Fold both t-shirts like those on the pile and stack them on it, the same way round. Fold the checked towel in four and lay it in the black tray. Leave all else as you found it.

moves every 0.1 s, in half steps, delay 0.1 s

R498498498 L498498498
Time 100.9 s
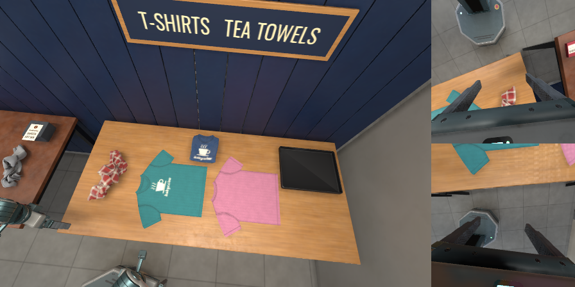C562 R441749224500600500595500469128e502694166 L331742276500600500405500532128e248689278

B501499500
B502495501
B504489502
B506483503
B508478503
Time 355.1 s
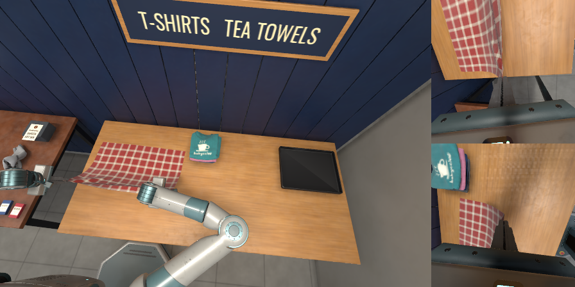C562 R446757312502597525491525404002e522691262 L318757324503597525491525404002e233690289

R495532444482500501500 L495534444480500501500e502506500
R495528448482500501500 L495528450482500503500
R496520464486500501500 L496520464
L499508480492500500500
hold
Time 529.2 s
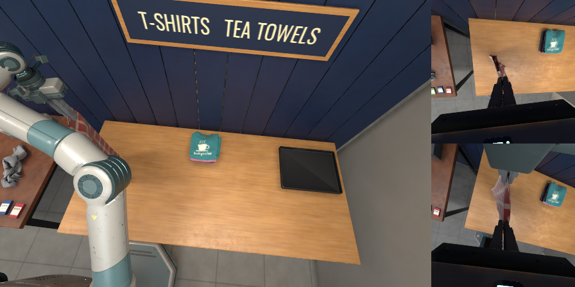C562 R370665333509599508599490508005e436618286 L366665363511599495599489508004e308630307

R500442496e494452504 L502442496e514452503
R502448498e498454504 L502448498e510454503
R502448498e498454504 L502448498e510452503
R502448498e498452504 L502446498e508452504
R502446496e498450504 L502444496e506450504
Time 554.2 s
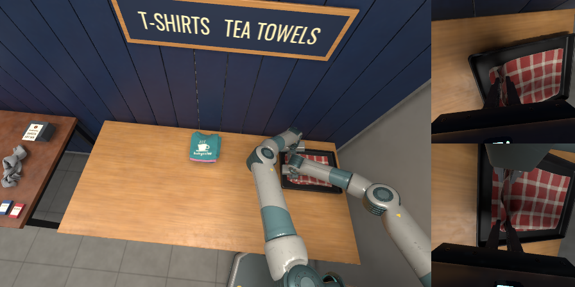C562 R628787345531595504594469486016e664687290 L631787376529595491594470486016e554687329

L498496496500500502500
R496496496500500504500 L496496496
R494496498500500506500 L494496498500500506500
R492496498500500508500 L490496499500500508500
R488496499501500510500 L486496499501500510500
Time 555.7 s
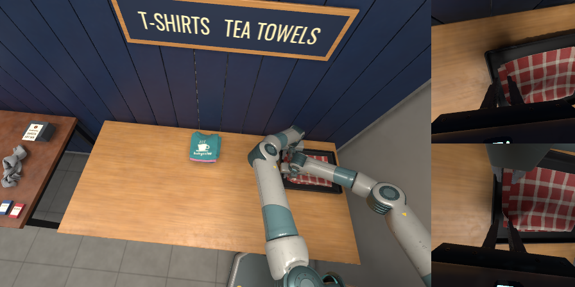C562 R619784346515599505598485486024e668685290 L621784377514599492598485486024e555681330

R494442496500500508504 L494442496500500508500
R500432498500500506500 L498432496500500508500
R500424498500500506504 L498422498500500506503
R500410498500500506500 L500410498500500506500
R500408496500500506500 L500408496500500506500
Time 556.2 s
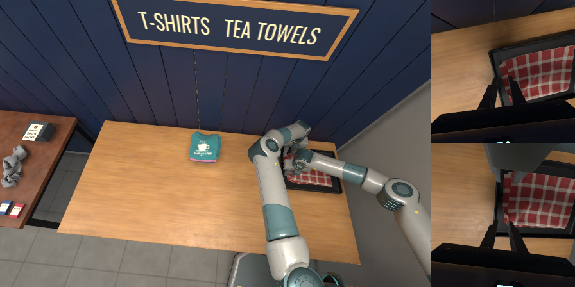C562 R617772346511599506599490486030e673678292 L620772377508599492599491486030e554673331

R500428496 L502428496
R502460496500500504500
hold
hold
R500498498500500500500
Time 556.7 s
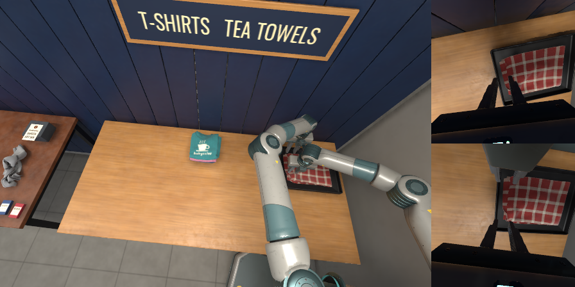C562 R617761346508600506599493486030e678670293 L620761377506600492599493486030e552665332

hold
R502484494500500500510 L488484497502500502510
R503462490500498502500 L466462496502498504500
R503442486500496504510 L444442497502498504510
R503432480500496506500 L432430494502496506500
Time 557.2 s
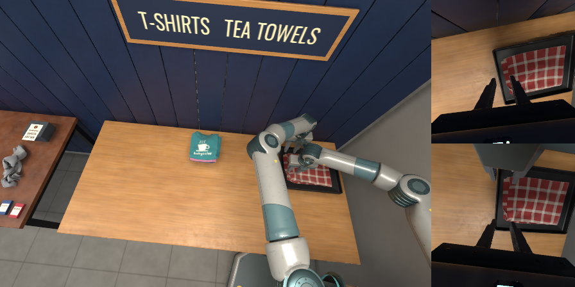C562 R617757345507600506599494487050e680667293 L616757377505600493599494487050e548662331

R501430478500496506510 L427430488502496506510e441450490
R501434478500496508500 L427434486504496506500
R503438478500496506510 L427440484502496506510
R503444478500496506500 L427444482502496506500
R501450476500496506509 L427450478502496506508
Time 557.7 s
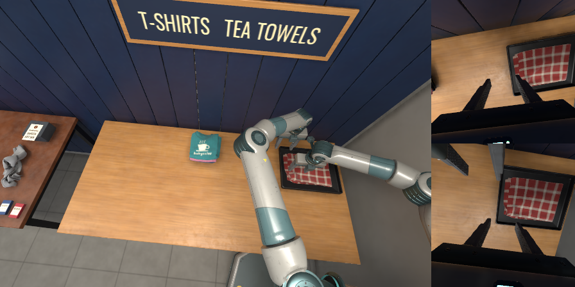C562 R617744342502600507599498490070e687660293 L601744375502600496599498489070e534652328

R501456476 L426454474
R500458474500500502508 L426458468502498502508
R500460474 L426460462
R500462472498500500508 L425462454500500500509
R500464470 L425462447
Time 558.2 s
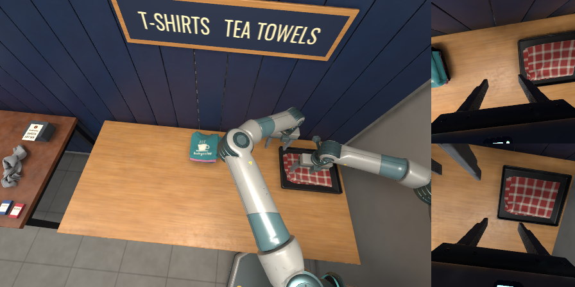C562 R617737338501600508600500490095e691655292 L587737370500600498600499491095e522648324

R500464470498500500508 L424464439502500502508
R500466470500500500500 L424466433e417484451
R500468468500500500509 L423468425502500502508e414488445
R500472466 L423470419e414492441
R500474466500500500508 L423474413500500500508e412504435
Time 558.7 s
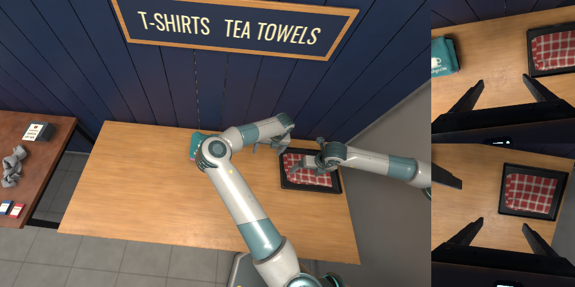C562 R617730331501600507600500490112e694650291 L570730356500600500600500491111e500644311

R498478466 L424478406e412508429
R498482466500500500508 L422482403500500500509
R498486464 L424486396
R500488468 L436490412
L460492442
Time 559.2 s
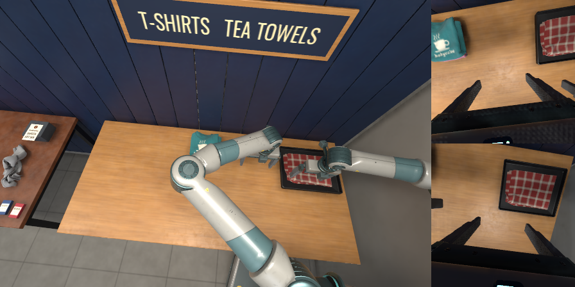C562 R616726325501600507600500491128e695647291 L554726337500600501600500490128e481647295

L482496473
hold
hold
hold
R500498496
